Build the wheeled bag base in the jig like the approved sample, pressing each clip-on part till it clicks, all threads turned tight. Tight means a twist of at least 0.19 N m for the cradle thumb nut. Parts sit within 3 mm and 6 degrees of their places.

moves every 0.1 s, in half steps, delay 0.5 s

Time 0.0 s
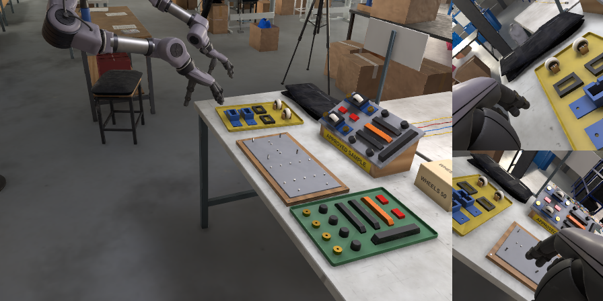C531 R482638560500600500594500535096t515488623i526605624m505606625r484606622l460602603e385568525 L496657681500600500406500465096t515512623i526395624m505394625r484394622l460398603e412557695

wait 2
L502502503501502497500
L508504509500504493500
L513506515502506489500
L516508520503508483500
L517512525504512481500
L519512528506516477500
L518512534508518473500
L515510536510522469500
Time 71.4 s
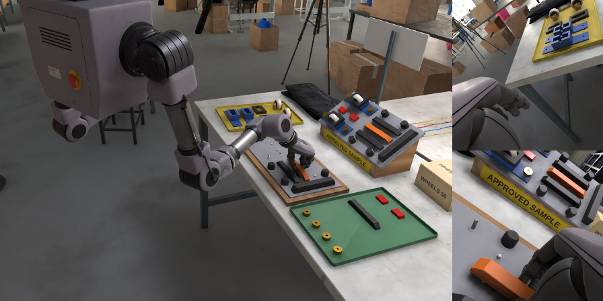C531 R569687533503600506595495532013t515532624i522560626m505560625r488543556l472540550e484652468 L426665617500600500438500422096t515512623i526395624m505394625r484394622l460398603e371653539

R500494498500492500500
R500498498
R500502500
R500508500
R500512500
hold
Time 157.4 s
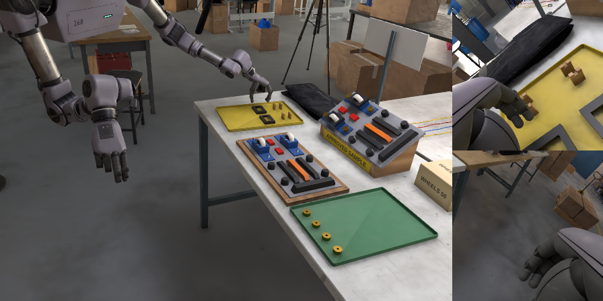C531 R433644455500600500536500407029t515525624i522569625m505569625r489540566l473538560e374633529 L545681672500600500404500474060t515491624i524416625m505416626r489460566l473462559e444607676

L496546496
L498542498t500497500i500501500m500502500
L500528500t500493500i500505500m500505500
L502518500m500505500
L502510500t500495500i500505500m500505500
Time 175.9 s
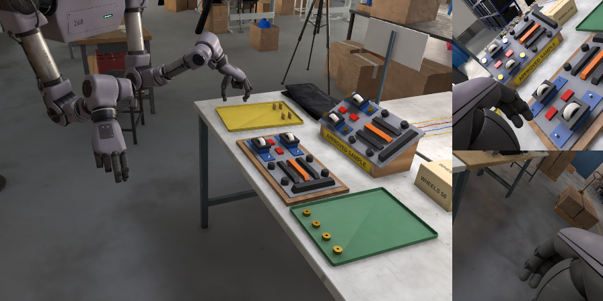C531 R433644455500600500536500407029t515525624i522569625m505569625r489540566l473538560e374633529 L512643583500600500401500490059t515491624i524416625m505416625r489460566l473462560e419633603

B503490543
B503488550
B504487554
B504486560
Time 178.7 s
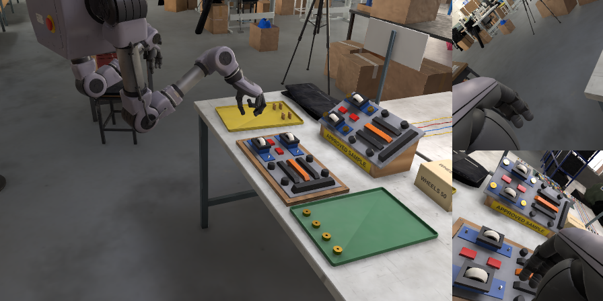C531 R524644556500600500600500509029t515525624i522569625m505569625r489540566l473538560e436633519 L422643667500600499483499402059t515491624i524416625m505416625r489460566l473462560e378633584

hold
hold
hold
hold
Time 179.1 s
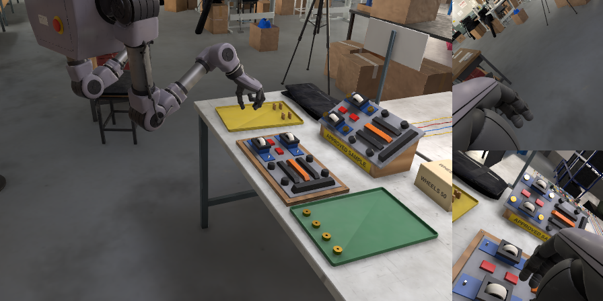C531 R524644568500600500598500519029t515525624i522569625m505569625r489540566l473538560e441633522 L411643667500600500493500400059t515491624i524416625m505416625r489460566l473462560e376633580

hold
R512504473500508500500t500498500i500502500m500502500
R525510444500518500500
R541514418500526500500
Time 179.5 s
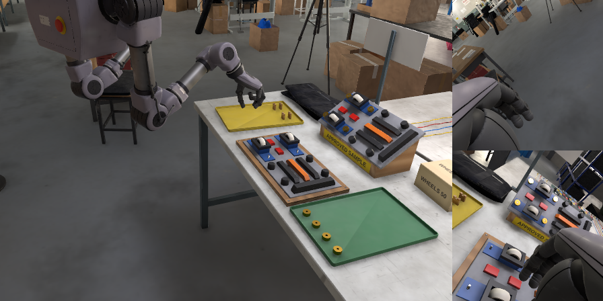C531 R524644570500600500598500521029t515525624i522569625m505569625r489540566l473538560e442633523 L409643667500600500495500400059t515491624i524416625m505416625r489460566l473462560e376633579

R548516411500532500500
R554518409500534500500
R556518409500532500500
R558518408498532500500
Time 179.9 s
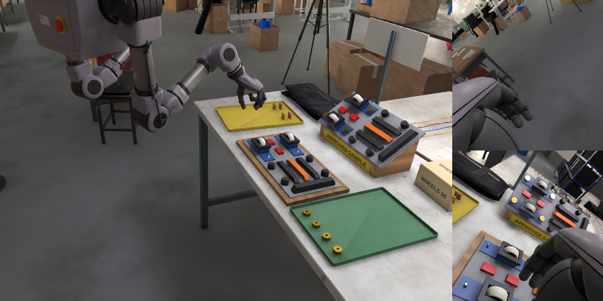C531 R526645566500600500599500516030t515524624i522569625m505570625r489540566l473538560e443633521 L409643668500600500495500400059t515491624i524416625m505416625r489460566l473462560e376633579

R560518408498534500500
R560520408500534500500
R558520408500532500500
R556520407500532500500
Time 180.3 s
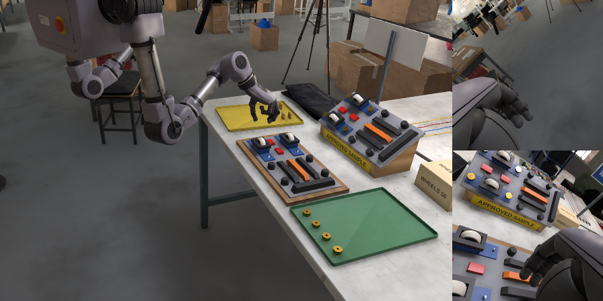C531 R537649547500600501600500493033t515523624i523570625m505571625r489540566l473538560e457633499 L409643667500600499495499400059t515491624i524416625m505416625r489460566l473462560e376633579

R552520409500532500500
R550522405500534498500
R543524404500534498500
R539524400500532500500
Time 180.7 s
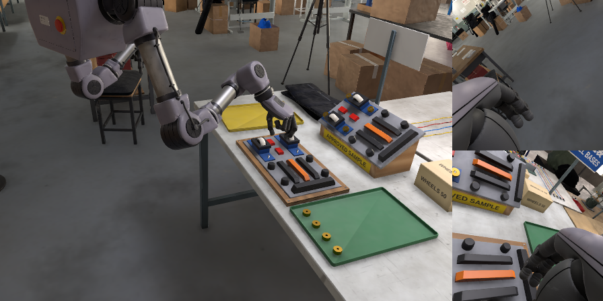C531 R550653527500600500595500469033t515523624i523570625m505571625r489540566l473538560e473624476 L409643668500600499495499400059t515491624i524416625m505416625r489460566l473462560e376633579

R535524398498532500500
R531524397498532500500
R525526397500532500500
R523526396500530500500
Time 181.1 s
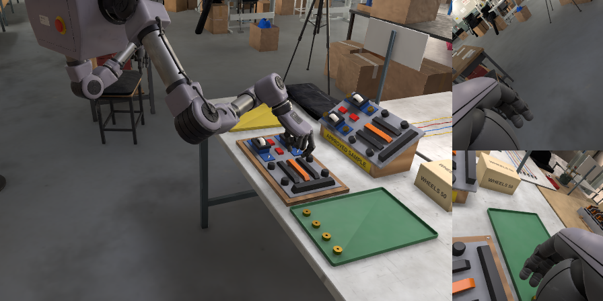C531 R561658507500600500584500446033t515523624i523570625m505571625r489540566l473538560e484608459 L409643667500600499495499400059t515491624i524416625m505416625r489460566l473462560e376633579

R522528394500524500500
R521528396498514500500
R519528398
R521530398
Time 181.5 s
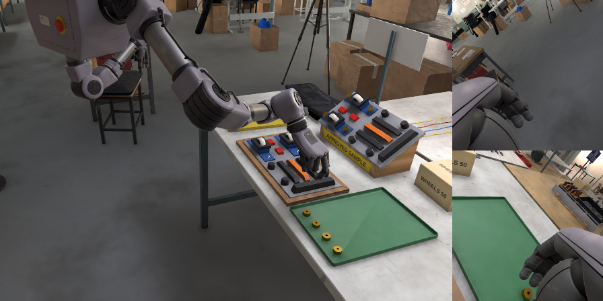C531 R569663485500600500569500428033t515523624i523570625m505571625r489540566l473538560e491594450 L409643668500600500495500400059t515491624i524416625m505416625r489460566l473462560e376633579

R523530400
R524534405500500498500
R523536422
R512536455
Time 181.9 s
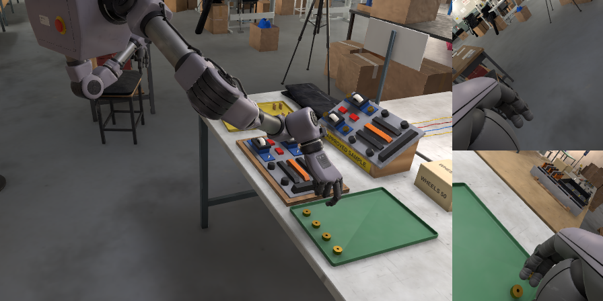C531 R574669462500600500558500418033t515523624i523570625m505571625r489540566l473538560e494585446 L409643667500600499495499400059t515491624i524416625m505416625r489460566l473462560e376633579

R501530488
R498520502
hold
hold
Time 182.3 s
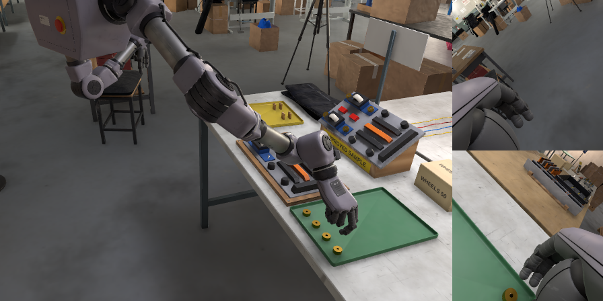C531 R579676441500600500558500418033t515523624i523570625m505571625r489540566l473538560e493587446 L409643667500600500495500400059t515491624i524416625m505416625r489460566l473462560e376633579

hold
R502520500
R504538500
R500544504
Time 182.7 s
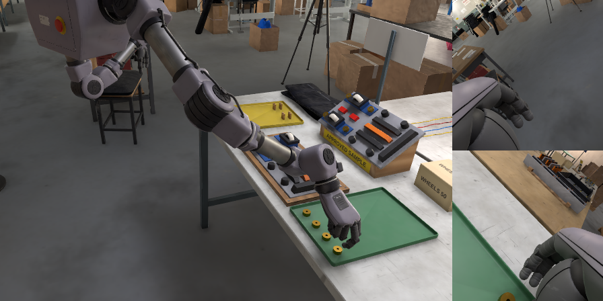C531 R580681438500600500558500418033t515523624i523570625m505571625r489540566l473538560e492595451 L409643668500600500495500400059t515491624i524416625m505416625r489460566l473462560e376633579

R500540502t500501500i500499500m500498500
R500532500t500504500i500496500m500495500
R500522502
R500510500500500500500t500504500i500496500m500495500
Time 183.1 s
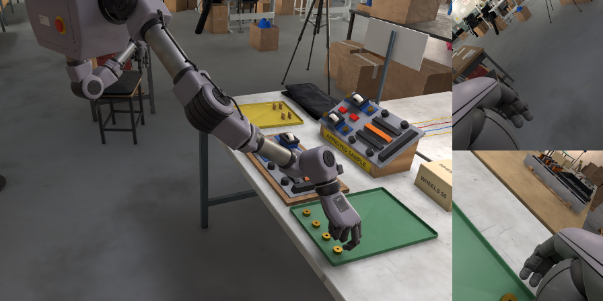C531 R581684437500600500558500418033t515523624i523570625m505571625r489540566l473538560e491597453 L409644667500600500495500400059t515491624i524416625m505416625r489460566l473462560e376633579

Rt500503500i500496500m500495500
Rt500503500i500496500m500495500
Rt500503500i500496500m500495500
Rt500498500i500496500m500500499
